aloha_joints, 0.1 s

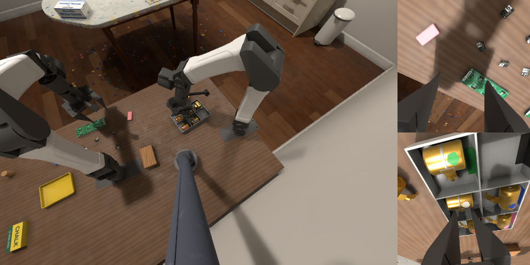R joints 50 3 123 44 76 -54, 240 -77 26, -8 29 -95, -97 -25 0, 24. L joints -5 8 103 71 89 27, 321 298 92, -3 -2 -100, -53 85 0, 75. Camera -108 -20 619, 34 -13 -93, -35 -94 0
[-0.082, 0.138, 1.798, 1.237, 1.554, 0.474, 1.00, 0.865, 0.053, 2.139, 0.770, 1.319, -0.938, 0.32]

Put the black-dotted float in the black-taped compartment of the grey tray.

[-0.082, 0.138, 1.798, 1.237, 1.554, 0.474, 1.00, 0.865, 0.044, 2.084, 0.842, 1.319, -0.940, 0.32]
